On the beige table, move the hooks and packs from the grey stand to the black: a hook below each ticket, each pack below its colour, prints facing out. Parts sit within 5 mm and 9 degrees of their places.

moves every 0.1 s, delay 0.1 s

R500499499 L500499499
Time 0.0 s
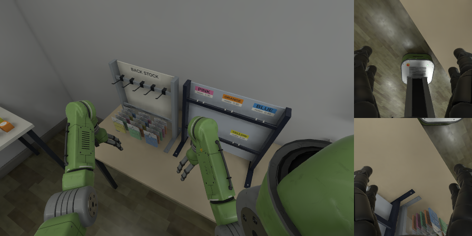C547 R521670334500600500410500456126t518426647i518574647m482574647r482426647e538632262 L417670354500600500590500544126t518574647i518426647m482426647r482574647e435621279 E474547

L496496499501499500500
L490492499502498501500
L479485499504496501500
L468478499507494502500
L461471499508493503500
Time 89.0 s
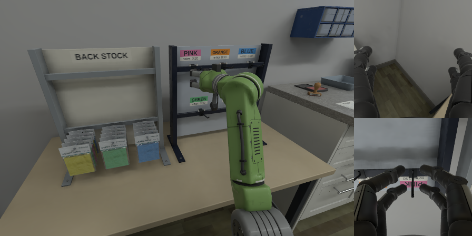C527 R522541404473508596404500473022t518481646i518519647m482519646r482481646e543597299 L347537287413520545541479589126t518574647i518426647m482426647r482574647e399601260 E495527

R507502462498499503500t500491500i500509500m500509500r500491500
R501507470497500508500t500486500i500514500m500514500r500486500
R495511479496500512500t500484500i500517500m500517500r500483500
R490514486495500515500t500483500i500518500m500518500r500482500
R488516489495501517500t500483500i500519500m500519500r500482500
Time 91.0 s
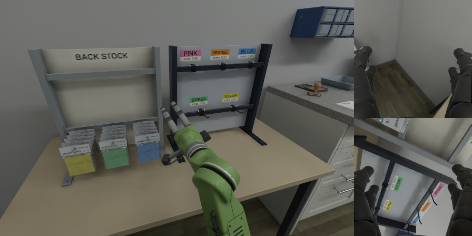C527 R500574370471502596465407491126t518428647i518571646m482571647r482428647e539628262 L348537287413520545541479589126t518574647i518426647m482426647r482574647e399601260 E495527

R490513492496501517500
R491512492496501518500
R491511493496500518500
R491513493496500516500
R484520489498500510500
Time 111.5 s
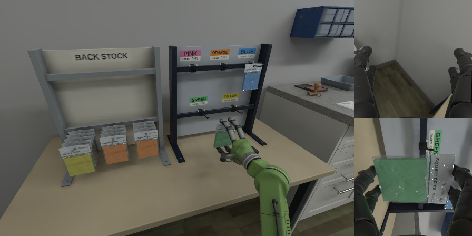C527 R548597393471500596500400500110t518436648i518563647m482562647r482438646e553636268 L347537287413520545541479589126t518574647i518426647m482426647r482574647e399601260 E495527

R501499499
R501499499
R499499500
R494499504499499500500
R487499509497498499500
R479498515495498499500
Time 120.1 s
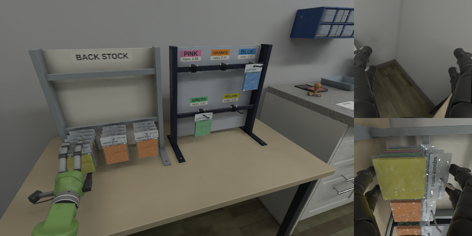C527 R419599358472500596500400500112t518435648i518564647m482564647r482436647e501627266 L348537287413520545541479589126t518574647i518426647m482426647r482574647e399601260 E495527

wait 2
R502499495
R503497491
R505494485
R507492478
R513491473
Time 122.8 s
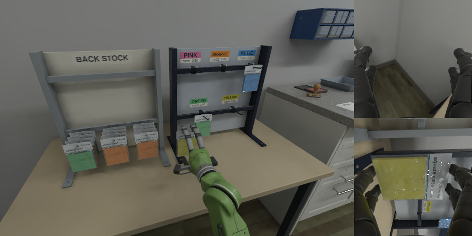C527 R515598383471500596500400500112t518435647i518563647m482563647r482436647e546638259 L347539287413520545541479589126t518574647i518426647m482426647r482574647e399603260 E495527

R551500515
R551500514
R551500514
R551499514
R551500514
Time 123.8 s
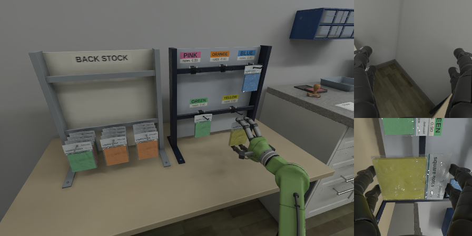C527 R571598400471499596500400499112t518435647i518563647m482563647r482436647e564633278 L347539287413520545541479589126t518574647i518426647m482426647r482574647e399603260 E495527

R543500511
R532500508
R521499505
R510499502
hold
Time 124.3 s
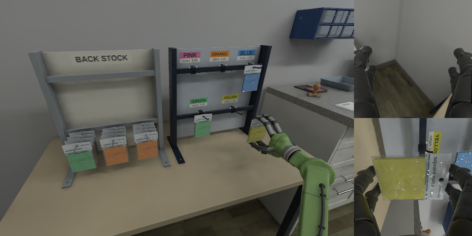C527 R589598405471499596500400499112t518435647i518563647m482563647r482436647e572629284 L347539287413520545541479589126t518574647i518426647m482426647r482574647e399603260 E495527

hold
hold
R500499499
hold
R499499499
hold
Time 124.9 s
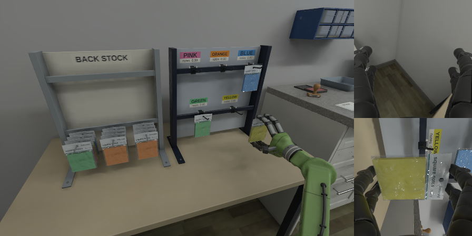C527 R589598405472500596500400500112t518435647i518563647m482563647r482436647e571629284 L347539287413520545541479589126t518574647i518426647m482426647r482574647e399603260 E495527

hold
hold
R494499503
R486499508499500500500
R478499514
R474498517
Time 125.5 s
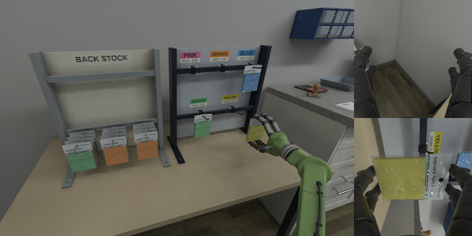C527 R584598408472500596500400500112t518435647i518563647m482563647r482436647e569629285 L347539287413520545541479589126t518574647i518426647m482426647r482574647e399603260 E495527

R479499517
R487499517
R492500516499500500500
R495499515
R496501513500500500500
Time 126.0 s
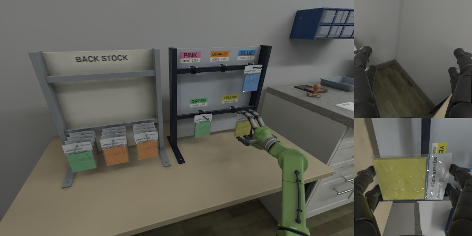C527 R576598418472501596500400501112t518435647i518563647m482563647r482436647e567626292 L347539287413520545541479589126t518574647i518426647m482426647r482574647e399603260 E495527

R497503511
R497504509
R497505509
R496503515
R494503520
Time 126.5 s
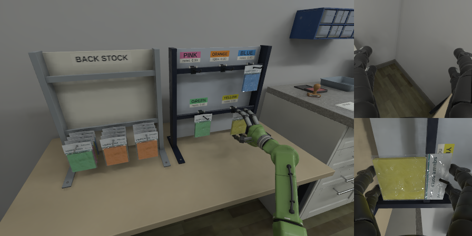C527 R574600424471501596500400501112t518435647i518563647m482563647r482436647e567624295 L347539287413520545541479589126t518574647i518426647m482426647r482574647e399603260 E495527

R494502519
R495503515t500510502i500485502m500484502r500515502
R498501508t500503501i500495501m500495501r500505501
Rt500499500i500501500m500501500r500499500
Rt500499500i500501500m500501500r500499500
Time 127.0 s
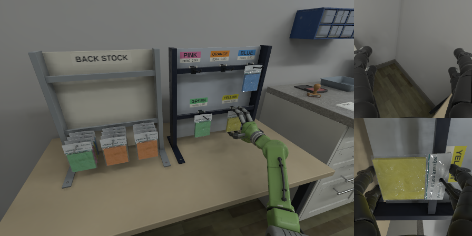C527 R571602433472501596500400501115t518433647i518565647m482565647r482434647e567621301 L347539287413520545541479589126t518574647i518426647m482426647r482574647e399603260 E495527

Rt500499500i500502500m500502500r500499500
Rt500498500i500502500m500502500r500498500
Rt500495500i500505501m500505501r500495501
Rt500496500i500505500m500504500r500495500
Rm500503500r500498500
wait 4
R502499492
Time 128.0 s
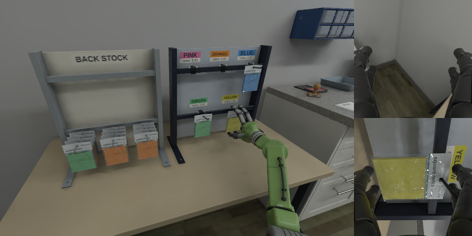C527 R571602433472501596500400501126t518428647i518571647m482571647r482429647e567621301 L347539287413520545541479589126t518574647i518426647m482426647r482574647e399603260 E495527

R505498483
R508497473
R510497465
R512498459
R511498457
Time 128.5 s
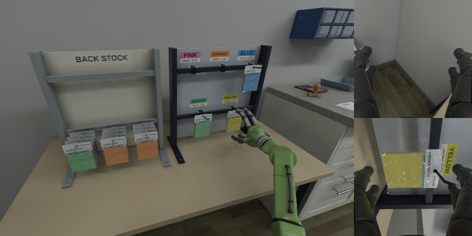C527 R574602422472501596500400502126t518428647i518571647m482571647r482429647e567626293 L347539287413520545541479589126t518574647i518426647m482426647r482574647e399603260 E495527

R498499459
R481499462
R465499471
R455499479
R451499482
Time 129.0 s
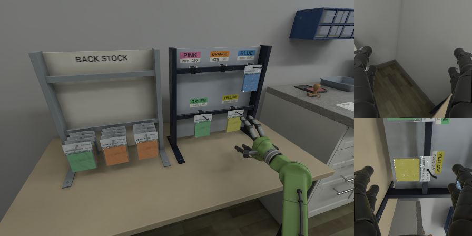C527 R566601401472501596500400501126t518428647i518571647m482571647r482429647e559636275 L347539287413520545541479589126t518574647i518426647m482426647r482574647e399603260 E495527

R450500483
R450500483501499500500
R451499483
R451499483
R451499483
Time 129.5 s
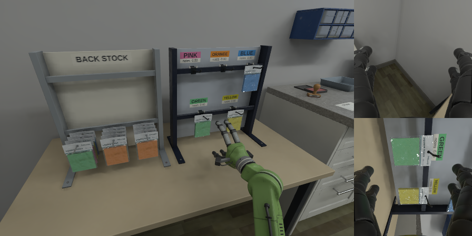C527 R542601393472501596500400501126t518428647i518571647m482571647r482429647e551638266 L347539287413520545541479589126t518574647i518426647m482426647r482574647e399603260 E495527

R452499482
R452500482
R452499481501500501500
R454500478
R457499472
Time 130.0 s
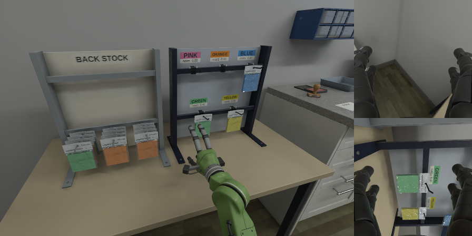C527 R512601382472500596501400500126t518428647i518571647m482571647r482429647e544639256 L347539287413520545541479589126t518574647i518426647m482426647r482574647e399603260 E495527

R460499468
R461500467
R462500467
R462500472
R464499478
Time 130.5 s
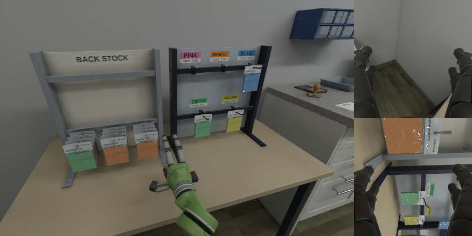C527 R492601367472500596501400500126t518428647i518571647m482571647r482429647e544640250 L347539287413520545541479589126t518574647i518426647m482426647r482574647e399603260 E495527

R472499485
R482499491
R492499496
hold
hold
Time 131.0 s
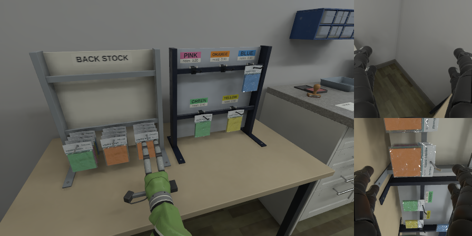C527 R478601360472500596501400500126t518428647i518571647m482571647r482429647e540641251 L348539287413520545541479589126t518574647i518426647m482426647r482574647e399603260 E495527

R501500499
R500500500
R499500505
R497500513
R494500523500500499500
R492499531
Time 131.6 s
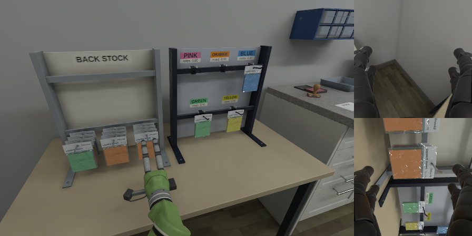C527 R477601364472500596500400500126t518428647i518571647m482571647r482429647e537640255 L348539287413520545541479589126t518574647i518426647m482426647r482574647e399603260 E495527

R491499533
R492499530
R494499522
R497499515
R499499507
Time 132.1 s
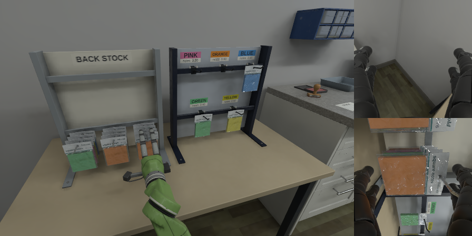C527 R473601379472500596500400500126t518428647i518571647m482571647r482429647e531637265 L348539287413520545541479589126t518574647i518426647m482426647r482574647e399603260 E495527

R500499501
hold
Rt500502500i500497500m500498500r500502500
Rt500508500i500495500m500496500r500507500
R501499500t500509500i500495500m500496500r500504500
Rt500503500i500496500m500496500r500503500
Rt500497500i500500499m500496500r500503500
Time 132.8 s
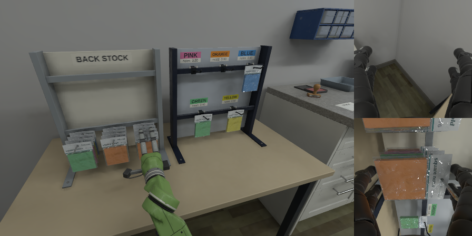C527 R472601381472500596500400500115t518435647i518567647m482568647r482434647e531637266 L348539287413520545541479589126t518574647i518426647m482426647r482574647e399603260 E495527

Rt500496500i500501500m500501500
Rt500501500i500496501m500497501r500501500
Rt500507501i500487503m500489503r500509502
Rt500513502i500479503m500480503r500517503
Rt500513502i500478503m500478503r500521503
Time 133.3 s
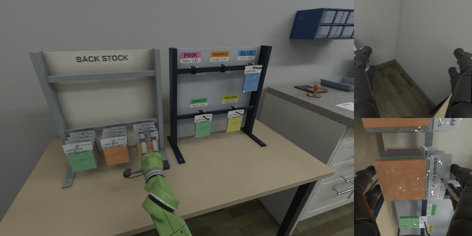C527 R472601381472500596500400500114t518435647i518565647m482565647r482436647e531637266 L348539287413520545541479589126t518574647i518426647m482426647r482574647e399603260 E495527

hold
hold
R502499496
R503497492
R506497483
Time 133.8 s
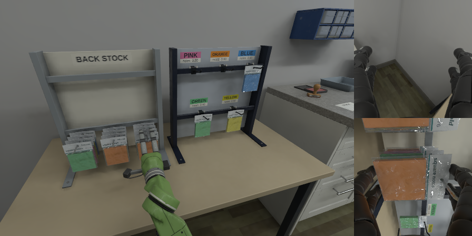C527 R472601380472500596500400500112t518436647i518564647m482564647r482437647e531637265 L348539287413520545541479589126t518574647i518426647m482426647r482574647e399603260 E495527

R508496475
R509493472
R509491473
R512489472
R519487473
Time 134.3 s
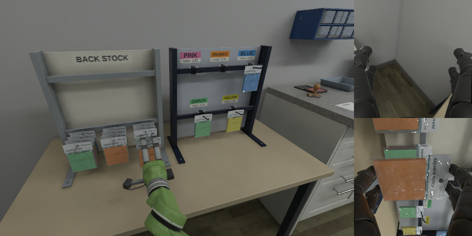C527 R477598365472501596499400500112t518435647i518564647m482564647r482437647e537639255 L348539287413520545541479589126t518574647i518426647m482426647r482574647e399603260 E495527

R530481487
R540477505
R545475516
R545475519
R545475519
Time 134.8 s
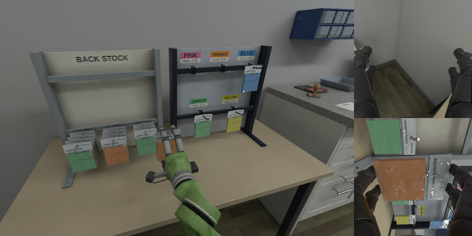C527 R497586367472500596500400500112t518435647i518564647m482564647r482437647e542635254 L347539287413520545541479589126t518574647i518426647m482426647r482574647e399603260 E495527

R545474518
R544474518
R544475519
R544476519
R544475518e511489529
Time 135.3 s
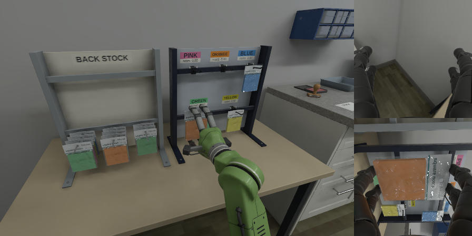C527 R521573378471500596500400500112t518435647i518564647m482564647r482437647e545628265 L347539287413520545541479589126t518574647i518426647m482426647r482574647e399603260 E495527

R544475518e514490533
R545475519
R545475519
R544475518
R544475518
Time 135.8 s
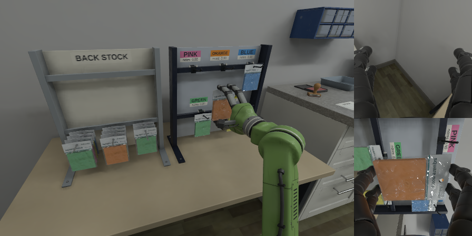C527 R545559389471500596500400500112t518435647i518564647m482564647r482437647e555618281 L347538287413520545541479589126t518574647i518426647m482426647r482574647e399602260 E495527

R543476518
R541478517
R538479516
R528484512
R518489506
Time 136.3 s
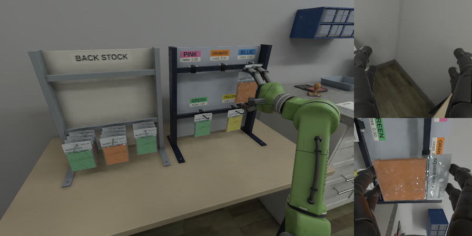C527 R565547398471500596500400500112t518435647i518564647m482564647r482437647e566605291 L347538287413520545541479589126t518574647i518426647m482426647r482574647e399602260 E495527

R508495502
R502498500
hold
hold
R494499503
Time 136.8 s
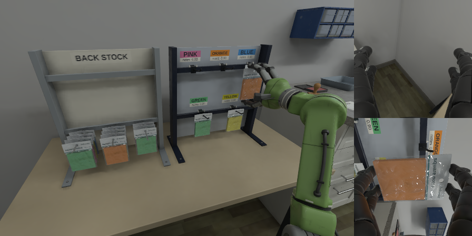C527 R568546399472500596500400500112t518435647i518564647m482564647r482437647e567604292 L347538287413520545541479589126t518574647i518426647m482426647r482574647e399602260 E495527

R486499508500500501500
R478499514
R475499518500500501500
R480499518500500501500
R487500516
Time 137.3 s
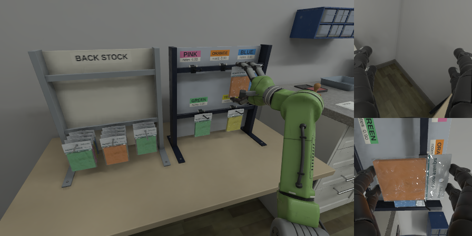C527 R557546407472500596501400501112t518435647i518564647m482564647r482437647e562602296 L347538287413520545541479589126t518574647i518426647m482426647r482574647e399602260 E495527

R492499515
R495500515
R497501513
R497503510
R497504509
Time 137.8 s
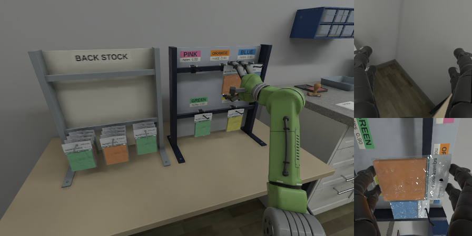C527 R554547415471500596501400501112t518435647i518564647m482564647r482437647e560600301 L347538287413520545541479589126t518574647i518426647m482426647r482574647e399602260 E495527

R498505510
R496504515
R494503519
R494502519
R496502515t500510501i500485502m500485502r500515502
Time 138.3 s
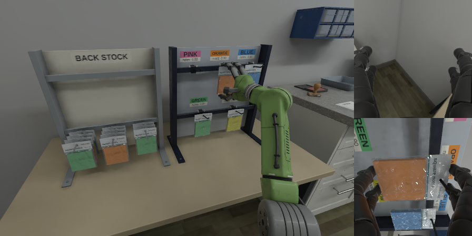C527 R551549424471500596501400501112t518435647i518564647m482564647r482437647e559598305 L347538287413520545541479589126t518574647i518426647m482426647r482574647e399602260 E495527

R498501507t500503501i500495501m500495501r500505501
Rt500499500i500501500m500501500r500499500
Rt500499500i500501500m500501500r500499500
Rt500499500i500502500m500502500r500499500
Rt500498500i500502500m500502500r500498500
Rt500495500i500504500m500505500r500496500
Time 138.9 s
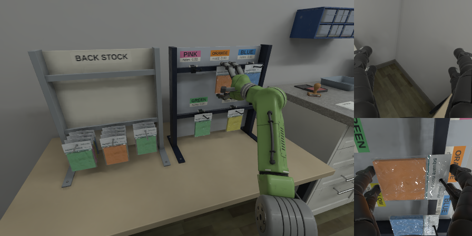C527 R550550427472500596501400500121t518431647i518568647m482569647r482432647e559597306 L347538287413520545541479589126t518574647i518426647m482426647r482574647e399602260 E495527

Rt500496500i500504500m500504500r500496500
Ri500503500r500497500
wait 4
R503499492
R506499483
R509498472
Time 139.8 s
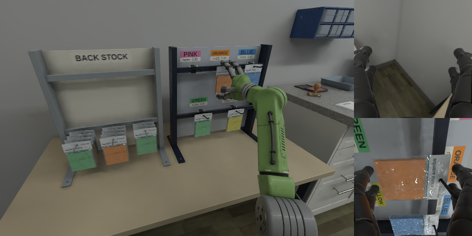C527 R551550424472500596501400501126t518428647i518571647m482571647r482429647e559599304 L347538287413520545541479589126t518574647i518426647m482426647r482574647e399602259 E495527

R511497463
R513497457
R511499455
R498505456
R482512460
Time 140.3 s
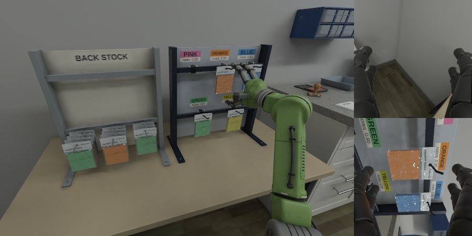C527 R556550403472500596501400500126t518428647i518571647m482571647r482429647e560608291 L347538287413520545541479589126t518574647i518426647m482426647r482574647e399602260 E495527

R468517468
R459520474
R456520476
R456521477
R456521477
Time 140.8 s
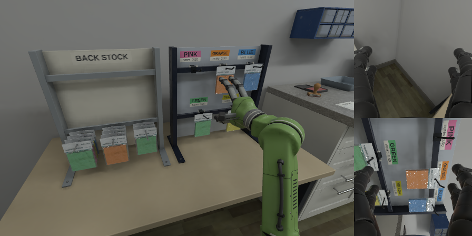C527 R537560387472500596501400500126t518428647i518571647m482571647r482429647e550620277 L347538287413520545541479589126t518574647i518426647m482426647r482574647e399602260 E495527

R457521477
R457521476500499499500
R457521477
R456521477
R457521477
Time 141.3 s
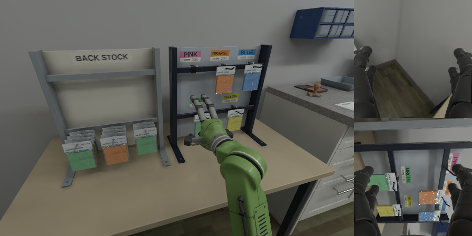C527 R513571375472500596500400500126t518428647i518571647m482571647r482429647e542629264 L347538287413520545541479589126t518574647i518426647m482426647r482574647e399602260 E495527

R457521477
R457520478501500500500
R456521480
R455521481
R455521482
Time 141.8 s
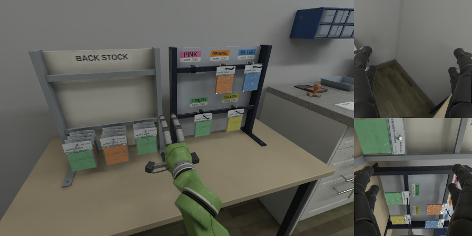C527 R488583364472500596500400500126t518428647i518571647m482571647r482429647e538635256 L348538287413520545541479589126t518574647i518426647m482426647r482574647e399602260 E495527

R455521483
R454521484
R455520485
R457519486
R461518487
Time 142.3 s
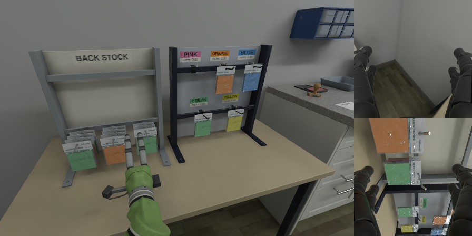C527 R463595355472499596500400500126t518428647i518571647m482571647r482429647e530638256 L348538287413520545541479589126t518574647i518426647m482426647r482574647e399602260 E495527

R471513489
R482508493
R492504496
hold
hold
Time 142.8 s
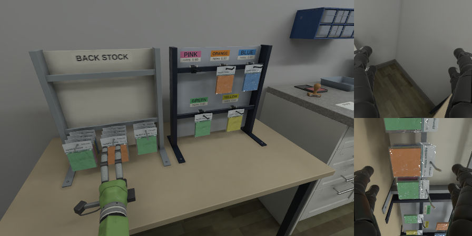C527 R451600351472499596500400500126t518428647i518571647m482571647r482429647e526639256 L348538287413520545541479589126t518574647i518426647m482426647r482574647e399602260 E495527

hold
hold
hold
R502499500
hold
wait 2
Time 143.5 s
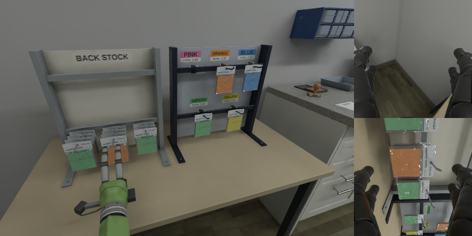C527 R451600352472500596500400500126t518428647i518571647m482571647r482429647e526639256 L348538287413520545541479589126t518574647i518426647m482426647r482574647e399602260 E495527

R499499505
R497499513
R494499523
R491500531
R491499533
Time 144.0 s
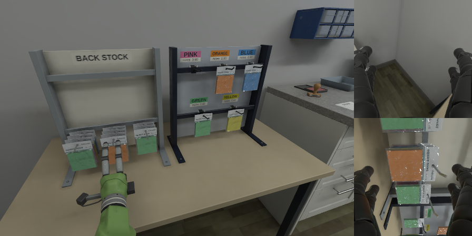C527 R448600361472500596500400500126t518428647i518571647m482571647r482429647e521637262 L348538287413520545541479589126t518574647i518426647m482426647r482574647e399602260 E495527

R492499530
R494499522
R496499515
R499498507
R501499502
